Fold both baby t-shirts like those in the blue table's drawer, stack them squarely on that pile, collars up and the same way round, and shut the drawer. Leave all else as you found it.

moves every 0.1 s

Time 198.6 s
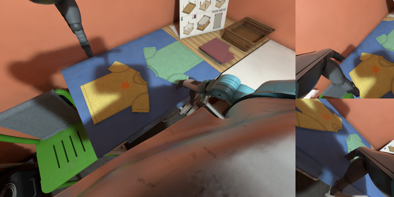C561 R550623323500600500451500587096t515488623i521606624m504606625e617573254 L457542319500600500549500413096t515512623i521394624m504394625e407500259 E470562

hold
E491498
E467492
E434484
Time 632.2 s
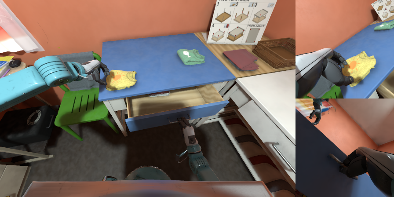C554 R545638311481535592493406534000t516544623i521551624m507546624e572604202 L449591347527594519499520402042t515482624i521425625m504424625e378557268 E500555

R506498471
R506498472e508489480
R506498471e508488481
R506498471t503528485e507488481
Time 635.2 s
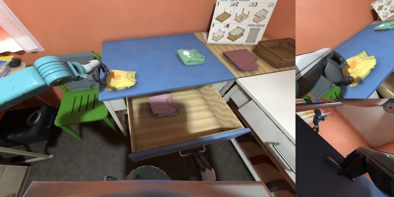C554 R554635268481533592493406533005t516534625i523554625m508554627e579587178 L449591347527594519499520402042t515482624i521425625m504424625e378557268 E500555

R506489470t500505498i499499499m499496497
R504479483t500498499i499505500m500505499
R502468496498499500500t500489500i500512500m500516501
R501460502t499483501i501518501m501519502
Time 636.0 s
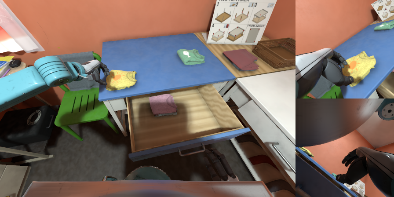C554 R555610263479538590491407537041t515519624i522575625m505575626e586564165 L449591347527594519499520402042t515482624i521425625m504424625e378557269 E500555

R487482535497498501500
R484488545496497501500
R483488546496497501500
R483488545496497501500
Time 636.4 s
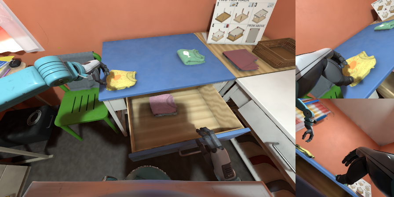C554 R549603280475542587491409541042t515518624i521575625m504575626e587572170 L449591347527594519499520402042t515482624i521425625m504424625e378557268 E500555

R483489545496497501500
R484489546496497501500
R484489546496497501500
R483489546496497501500
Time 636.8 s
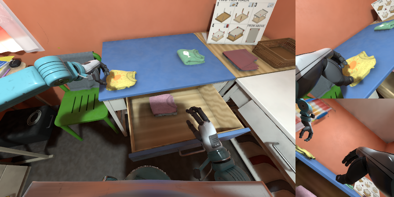C554 R542599298471547584490412546042t515518624i521575625m504575626e584587181 L449591347527594519499520402042t515482624i521425625m504424625e378557269 E500555

R482489545495496501500
R475491540491495499500
R468493535487495498500
R463495532486494498500
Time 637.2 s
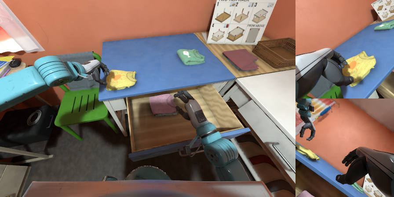C554 R531595316466559574486419557042t515518624i521575625m504575626e577602199 L449591347527594519499520402042t515482624i521425625m504424625e378557269 E500555

R462495532485494498500
R463496532485493498500e482518564
R463495532485493498500e496511573
R464496532485494497500e505502578
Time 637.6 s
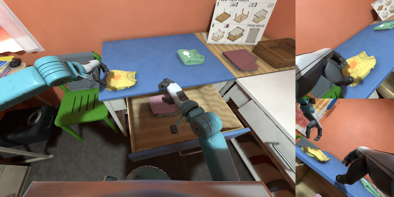C554 R515594329462573556477434571042t515518624i521575625m504575626e569610224 L449591347527594519499520402042t515482624i521425625m504424625e378557269 E500555

R463496531485494497500e504494578
R464498526485494497500e503488572
R466501521485494497500e501484564
R466503519486495497500e499479558
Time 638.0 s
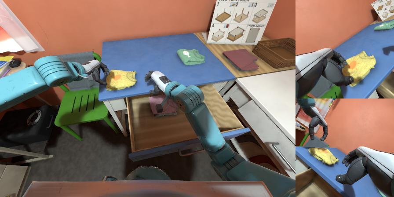C554 R501594338462585536469451581042t515518624i521575625m504575626e570606254 L449591347527594519499520402042t515482624i521425625m504424625e378557268 E500555

R466503518486495497500e496475555
R466503518485494497500e493471552
R468503517486494498500e491471546
R480501511491496499500e494480528
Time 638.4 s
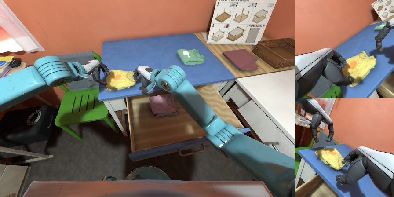C554 R489596344463591518462468586042t515518624i521575625m504575626e567594275 L449591347527594519499520402042t515482624i521425625m504424625e378557268 E500555

R492501504e498492511
hold
hold
hold
Lt505499501i500496500m500499500
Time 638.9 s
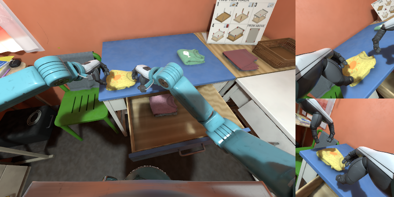C554 R487596345463592514460470587042t515518624i521575625m504575626e567592278 L449591347527594519499520402042t515482624i521425625m504424625e378557268 E500555

Lt530484498i501480499m500487503
Lt549462486i503459492m500462501
Lt546443468i505445478m500442489
Lt518436456i504456475m501446480
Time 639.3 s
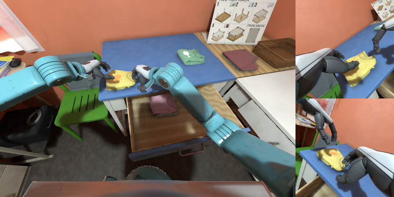C554 R487596345463592515460470587042t515518624i521575625m504575626e567592278 L449591347527594519499520402048t565448612i524383617m504386626e378557269 E500555

Lt491448462i502477483m501463477
Lt485470477i501490490m500482486
Lt490488491i501495495m500491492
Lt494497499
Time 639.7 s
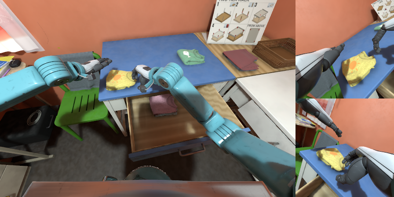C554 R487596345463592515460470587042t515518624i521575625m504575626e567592278 L449591347527594519499520402029t559397573i527358598m504348603e378557269 E500555

Rt505502500i500504500m500501500
Rt530516498i501520499m499512502
Rt549538485i503541492m499534502
Rt546557468i505555478m500562487
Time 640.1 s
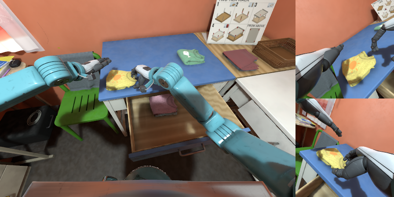C554 R487596345463592515460470587046t545533622i522597624m504591628e567592278 L449591347527594519499520402029t555396574i527356597m504347602e378557268 E500555

Rt518564456i504544475m501560477
Rt489553461m501534482
Rt488528478i501511490m500511491
Rt489512491m500507492
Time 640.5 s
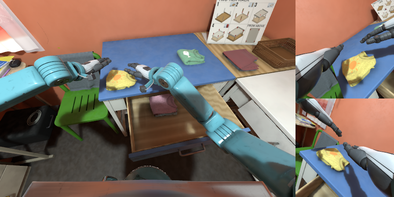C554 R487596345463592515460470587028t561601575i527642599m504647609e567592278 L449591347527594519499520402030t555396574i527356597m504347602e378557268 E500555

Rt495504498
R498503502503501499500t496502500i500501499e500499500 L500505502503500502500
R494510507507503497500t498500502i500501498e501498501 L500514505507498505500
R492516511510505496500e498500500 L500522508510497508500
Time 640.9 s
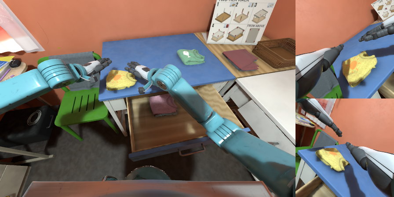C554 R486598346465592519461467586029t556604574i527644597m504653602e567592278 L449593349524594524500525403030t555396574i527356597m504347602e378559269 E500555

R491518513511505495500t500499501 L499524509511497509500
R490517512511504496500t501499500i500501498 L500524509512497509500
R490517512511504496500t500500499i500501498 L500524508512496509500
R491518512511505495500i500502497 L500524508512496508500
